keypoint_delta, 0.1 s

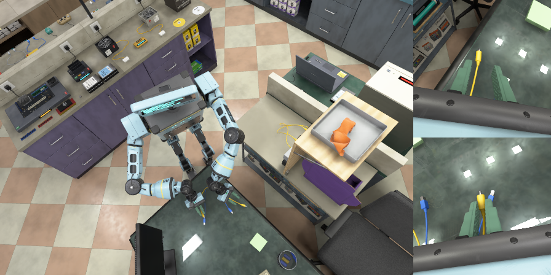R -261 1589 295, 33 74 -59, -88 1 -48, 12. L -48 1601 369, 59 74 -32, -47 -1 -88, 34. Base. Camera 1677, -13 88 45, 99 14 0

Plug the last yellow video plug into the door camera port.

R500500500490500495510500506 L508512494504499503501499505 B500500500
